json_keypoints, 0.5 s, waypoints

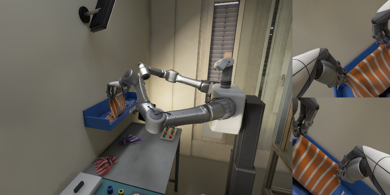R 799 34 505, 34 6 -94, 93 16 34, 0, tips 19 51 133, 24 66 135, 6 59 136, -11 58 132. L 801 210 522, 35 -5 -94, -93 12 -35, 0, tips 17 -44 135, 27 -53 136, 6 -53 135, -11 -51 132. Base. Camera 216 1178 831, 31 -91 -28, -95 -32 -1
{"right": {"points": [758.3, 27.0, 617.6, 789.7, 32.5, 501.4, 808.2, 35.6, 508.3], "thumb": [18.8, 51.4, 133.0], "index": [24.4, 66.2, 134.7], "middle": [6.5, 59.2, 135.9], "ring": [-11.4, 57.6, 131.6]}, "left": {"points": [758.9, 216.2, 634.8, 791.4, 211.1, 518.9, 809.9, 208.6, 526.0], "thumb": [17.4, -44.0, 134.7], "index": [27.0, -53.4, 135.5], "middle": [6.0, -52.8, 135.2], "ring": [-11.3, -51.4, 131.7]}, "base": [0.0, 0.0, 0.000]}

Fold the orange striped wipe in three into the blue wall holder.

{"right": {"points": [758.4, 26.6, 617.6, 789.7, 32.1, 501.4, 808.3, 35.3, 508.3], "thumb": [20.5, 69.0, 124.8], "index": [23.7, 57.9, 132.0], "middle": [5.7, 51.2, 132.7]}, "left": {"points": [758.1, 225.5, 636.3, 790.4, 220.4, 520.4, 809.3, 217.8, 527.6], "thumb": [18.3, -52.3, 132.1], "index": [23.7, -46.5, 133.4], "middle": [6.0, -49.8, 134.2]}, "base": [0.4, 0.0, 0.000]}
